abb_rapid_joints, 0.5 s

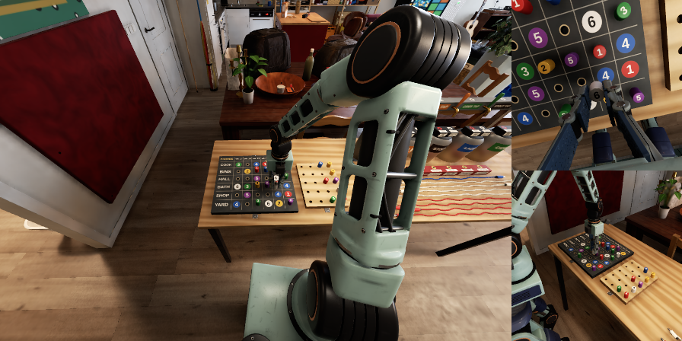R joints 5 34 24 115 -24 35 27, 453 109 910, 0 -1 -100, 15 -99 1, 21. Torso joints 403. Base. Camera -4 144 1535, 64 8 -77, 12 -99 0
MoveAbsJ [4.9,34.2,23.8,115.3,-24.0,35.5,26.6], vmax, fine, tool0;
g_MoveTo 20.7;
Set_torso [403.2];
Set_base [0.0,0.0,0.0];

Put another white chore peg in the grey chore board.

MoveAbsJ [-7.0,38.7,21.5,112.8,-25.1,33.3,36.9], vmax, fine, tool0;
g_MoveTo 11.9;
Set_base [-0.1,0.0,0.0];
